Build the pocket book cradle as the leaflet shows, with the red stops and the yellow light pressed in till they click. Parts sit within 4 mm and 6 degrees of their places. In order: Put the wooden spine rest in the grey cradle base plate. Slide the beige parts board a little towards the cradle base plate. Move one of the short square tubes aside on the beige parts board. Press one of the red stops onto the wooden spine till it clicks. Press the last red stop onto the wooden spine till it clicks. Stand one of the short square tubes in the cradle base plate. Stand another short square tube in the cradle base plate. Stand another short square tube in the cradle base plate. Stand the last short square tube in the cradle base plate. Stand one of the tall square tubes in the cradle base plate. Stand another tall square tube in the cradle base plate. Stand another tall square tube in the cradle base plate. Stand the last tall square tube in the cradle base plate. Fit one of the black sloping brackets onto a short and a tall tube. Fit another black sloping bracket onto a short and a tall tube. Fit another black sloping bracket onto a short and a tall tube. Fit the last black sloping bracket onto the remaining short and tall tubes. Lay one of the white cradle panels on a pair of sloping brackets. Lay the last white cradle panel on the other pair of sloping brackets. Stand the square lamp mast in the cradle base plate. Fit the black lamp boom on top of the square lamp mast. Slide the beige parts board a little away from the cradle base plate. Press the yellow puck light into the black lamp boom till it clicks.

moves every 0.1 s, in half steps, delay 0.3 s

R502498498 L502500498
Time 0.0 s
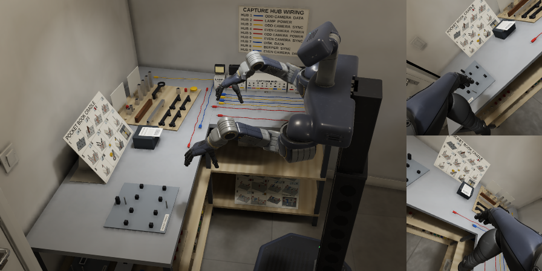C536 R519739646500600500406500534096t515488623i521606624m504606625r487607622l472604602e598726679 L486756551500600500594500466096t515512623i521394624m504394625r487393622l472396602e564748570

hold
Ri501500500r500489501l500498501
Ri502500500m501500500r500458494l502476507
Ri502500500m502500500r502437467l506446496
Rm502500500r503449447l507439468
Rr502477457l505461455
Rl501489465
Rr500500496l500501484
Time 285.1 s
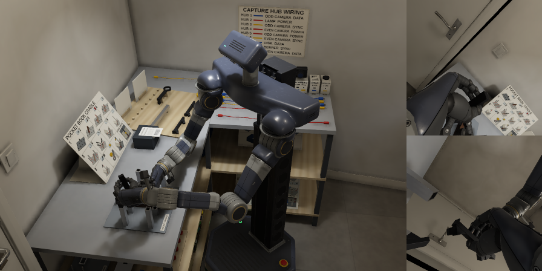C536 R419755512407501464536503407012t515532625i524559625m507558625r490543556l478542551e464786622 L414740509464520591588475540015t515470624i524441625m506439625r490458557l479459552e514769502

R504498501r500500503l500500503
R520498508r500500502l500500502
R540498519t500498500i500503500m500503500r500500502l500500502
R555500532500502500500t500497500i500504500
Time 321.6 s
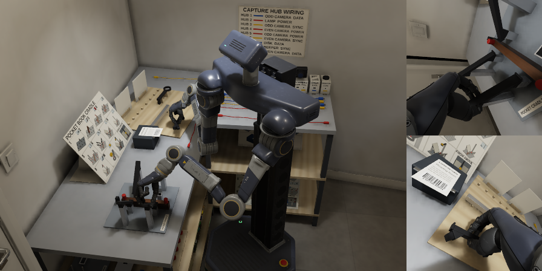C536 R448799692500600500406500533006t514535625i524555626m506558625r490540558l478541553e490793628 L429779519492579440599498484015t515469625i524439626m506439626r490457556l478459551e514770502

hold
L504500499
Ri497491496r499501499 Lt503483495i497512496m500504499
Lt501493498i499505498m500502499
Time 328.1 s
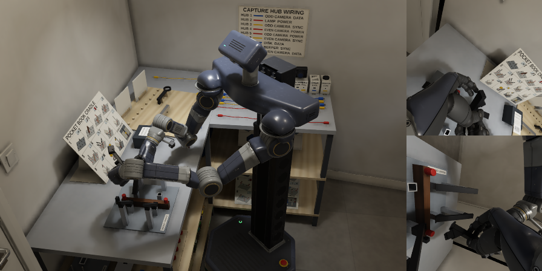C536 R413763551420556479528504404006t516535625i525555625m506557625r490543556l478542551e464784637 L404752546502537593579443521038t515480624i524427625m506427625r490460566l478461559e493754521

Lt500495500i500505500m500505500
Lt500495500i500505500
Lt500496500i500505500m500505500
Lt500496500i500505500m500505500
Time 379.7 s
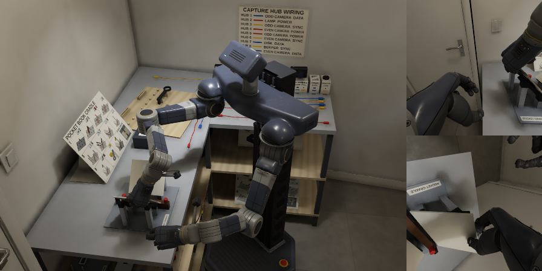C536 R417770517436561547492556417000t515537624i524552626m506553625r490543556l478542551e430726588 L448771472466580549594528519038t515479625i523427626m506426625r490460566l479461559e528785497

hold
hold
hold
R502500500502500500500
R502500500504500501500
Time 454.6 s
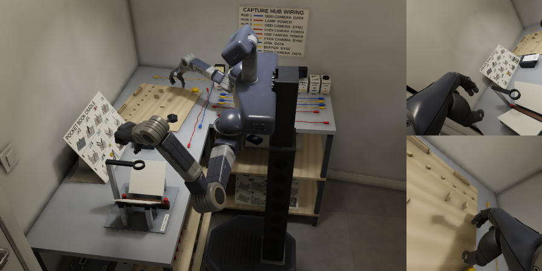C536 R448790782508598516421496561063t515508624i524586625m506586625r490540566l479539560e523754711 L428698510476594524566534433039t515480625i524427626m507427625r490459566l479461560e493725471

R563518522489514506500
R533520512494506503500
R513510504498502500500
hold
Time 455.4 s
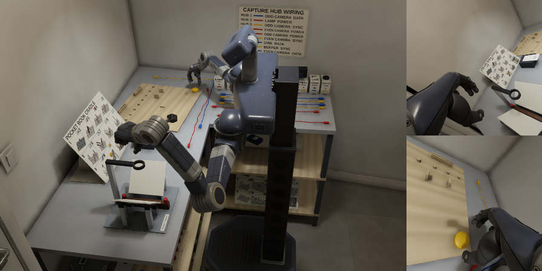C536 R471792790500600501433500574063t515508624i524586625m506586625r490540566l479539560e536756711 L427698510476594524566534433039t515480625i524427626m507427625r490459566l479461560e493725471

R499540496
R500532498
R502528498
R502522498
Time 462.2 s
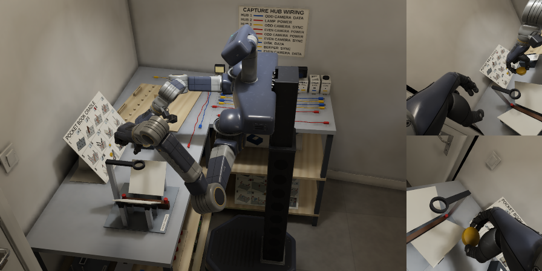C536 R426741573496600500402497479038t515521624i524574625m506573625r490542556l478542551e459719654 L427698510476594524566534433039t515480625i524427626m507427625r490459566l479461560e493725471

R486482415498486502500
R491508445
R495532476498496502500
R499528496
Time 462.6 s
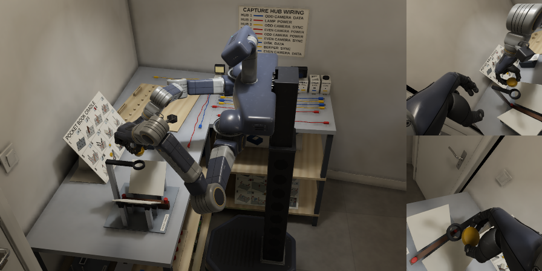C536 R422735551496600500405496469038t516521624i524574625m506573625r490543556l478542551e460714635 L427698510476594524566534433039t515480625i524427626m507427625r490459566l479461560e493725471

R503510504
R503500504
hold
hold
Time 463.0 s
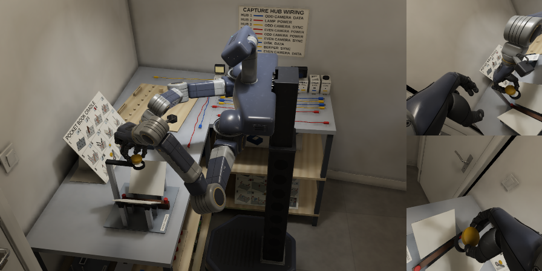C536 R421740546495600500406496466038t516521624i524574625m506573625r490543556l478542551e461716629 L427698510476594524566534433039t515480625i524427626m507427625r490459566l479461560e493725471

R505502503
R507504503
R509504504502500502500
R509504502
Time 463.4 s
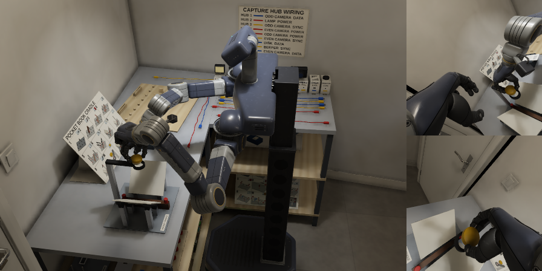C536 R421740546495600500406495466038t516521624i524574625m506573625r490543556l478542551e461716629 L427698510476594524566534434039t515480625i524427626m507427625r490459566l479461560e493725471

R508502500
hold
R503502504
R503506504
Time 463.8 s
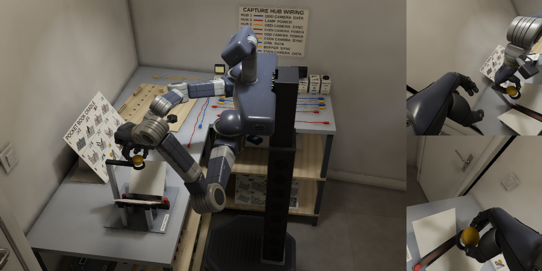C536 R422741546495600501406495466038t516521624i524574625m506573625r490543556l478542551e461717629 L427698510476594524566534433039t515480625i524427626m507427625r490459566l479461560e493725471

R503510504
R502510502t501521495m500491497
R502508502
R502508502
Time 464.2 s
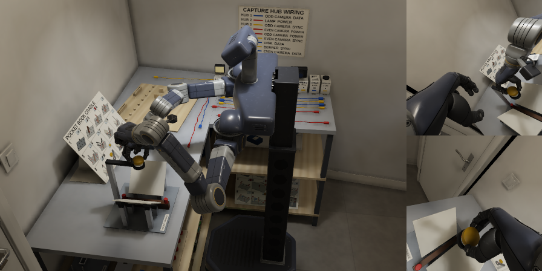C536 R422742546495600501406495466038t516521624i524574625m506573625r490543556l478542551e461718629 L427698510476594524566534434039t515480625i524427626m507427625r490459566l479461560e493725471

R502510502
R502510502
R502508502
R503508504
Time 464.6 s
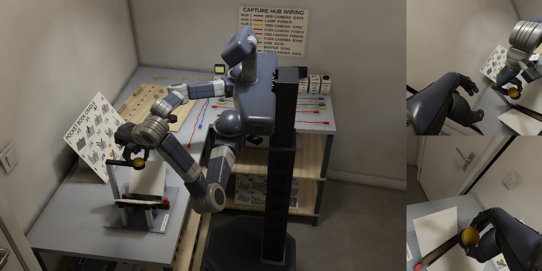C536 R422745546495600501406495466038t515521624i524574625m506573625r490543556l478542551e460719629 L427698510476594524566534433039t515480625i524427626m507427625r490459566l479461560e493725471

R503512504
R500514502
R500516502
R501520504
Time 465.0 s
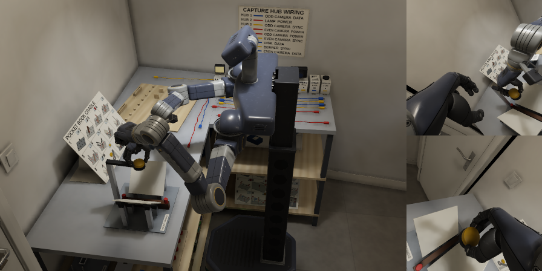C536 R422746546494600500406495466038t515521624i524574625m506573625r490543556l478542551e460720630 L428698510476594524566534433039t515480625i524427626m507427625r490459566l479461560e493725471

R499522504
R499524504
R499528504
R499530504502502498500
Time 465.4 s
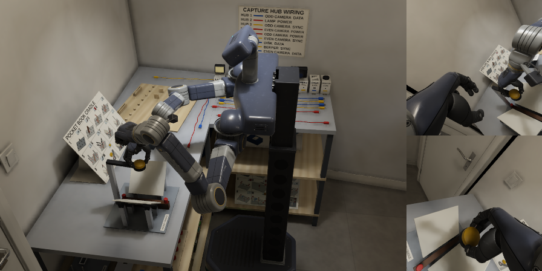C536 R422748545494600500406494466037t515521624i524573625m506573624r490543556l478542551e460721630 L428698510475594524566534433039t515480625i524427626m507427625r490459566l479461560e493725471

R499534504
R499534504
R498500500500500500500
R498502502502500498500
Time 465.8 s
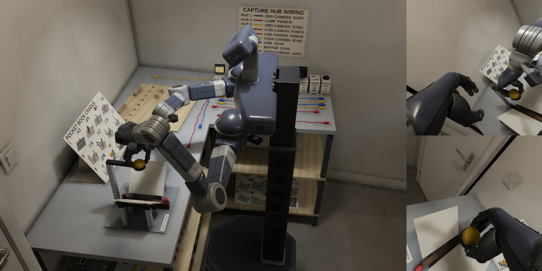C536 R422747546493600499406493466038t515521624i524573625m506573623r490543556l478542551e460722630 L428698510475594524566534433039t515480625i524427626m507427625r490459566l479461560e493725471

R500506502
hold
hold
hold
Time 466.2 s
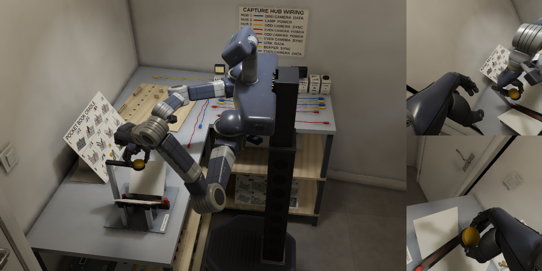C536 R422747545493600499406493466038t515520624i524573625m506573624r490543556l478542551e460721630 L427698510476594524567534434039t515480625i524427626m507427625r490459566l479461560e493725471

hold
R502498502500500500500
hold
R502500502
hold
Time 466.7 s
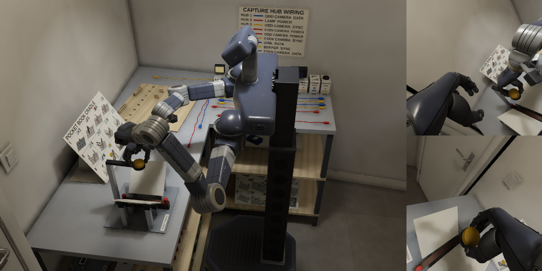C536 R422747545493600500406494466038t515520624i524573625m506573624r490543556l478542551e460721630 L428698510476594524566534433039t515480625i524427626m507427625r490459566l479461560e493725471

hold
Rt501512498i499494499m500494499
R502500502t500501500i500499500m500499500
Rt500499500i500501500m500501500
Rt500498500i500503500m500503500
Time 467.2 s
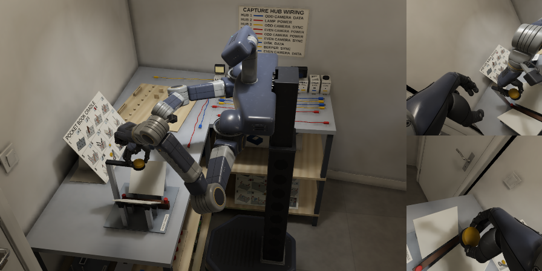C536 R422747545493600500406494466039t515520624i524574625m506573625r490543556l478542551e460721630 L427698510476594524566534433039t515480625i524427626m507427625r490459566l479461560e493725471

Rt500497500i500504500m500504500
Rt500493500i500507500m500507500r500499502l500499501
Rm500509501r500498503l501498503
Rm500509501r500499503l501498506
Rm501507501r500499506l500499504
Rr500499505
R503492504r500499505l500500502
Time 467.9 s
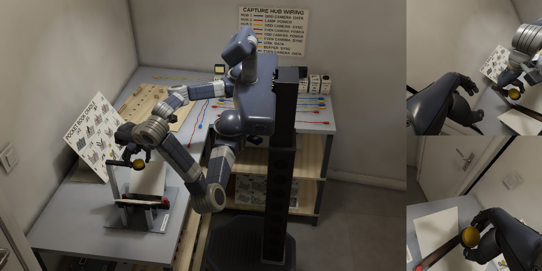C536 R422747545493600500406494466053t515513624i524581625m506580624r490542558l478541552e460721630 L428698510476594524566534433039t515480625i524427626m507427625r490459566l479461560e493725471

R501474504502500498500r500500502
R505454513t500498500i500502500r500500502
R513444534500500502500m500498500l500500502
R520450559499498504500
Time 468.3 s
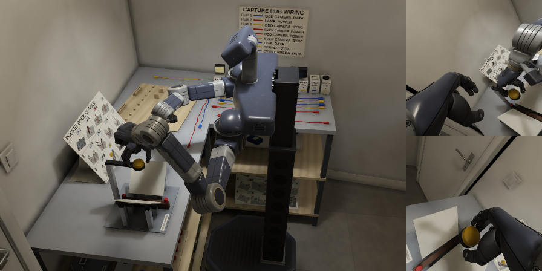C536 R422746545493600500406494466058t515511624i524582625m507586625r490540564l478540556e460721630 L427698510476594524566534433039t515480625i524427626m507427625r490459566l479461560e493725471

R525466585497498505500e489498578
R530480600497498505500l501499501e492508593
R531486606497498507500e497516598
R532486604497498507500e506516595
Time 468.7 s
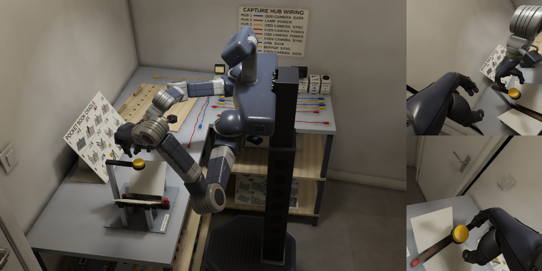C536 R424736552493600500406493466060t515510624i524584625m507586625r490540566l478540559e460717634 L427698510476594524566534434039t515480625i524427626m507427625r490459566l479461560e493725471

R532484602497498505500e512516593
R532484604497498505500
R532484604497498505500
R530486604497498505500
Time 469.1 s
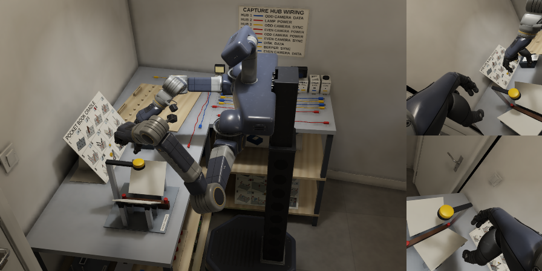C536 R430732574487599497407487465060t515509624i524584625m507585625r490540566l479539560e459720656 L427698510476594524566534433039t515480625i524427626m507427625r490459566l479461560e493725471

R530486604499496506500e539522588
R532486604499496506500e547522587
R532484604497498505500e558520591
R530484604497498505500e574512598
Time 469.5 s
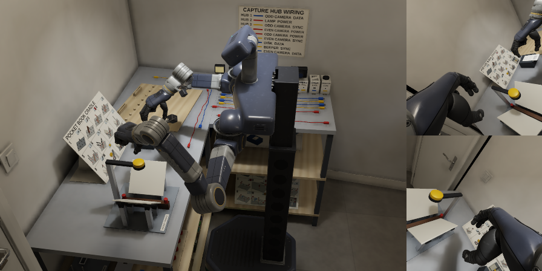C536 R436729596483598494409482464060t515509624i524584625m507585625r490540566l479539560e465725675 L427698510476594524566534434039t515480625i524427626m507427625r490459566l479461560e493725471

R530484604497498507500e578524585
R532484604497498507500e578542568
R532486604497496505500
R530484604497496505500
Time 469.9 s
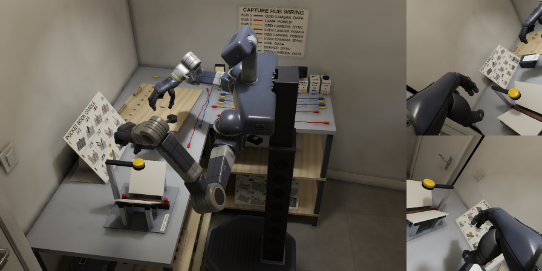C536 R443725618478597491410476462060t515509624i524584625m507585625r490540566l479539560e478729695 L427698510476594524566534434039t515480625i524427626m507427625r490459566l479461560e493725471

R530486602497498505500e585538539 L502500502
R526486595497498505500e591526539
R524488581499498504500e572522525
R519490555499500504500e543518510
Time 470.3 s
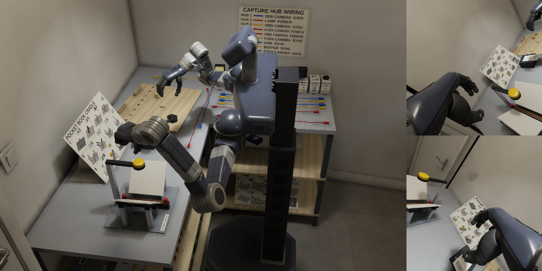C536 R449722640473596488413471461060t515509624i524584625m507585625r490540566l479539560e496739707 L427698510476594524566534433039t515480625i524427626m507427625r490459566l479461560e493725471

R509496525
R501500506500500500500
hold
hold
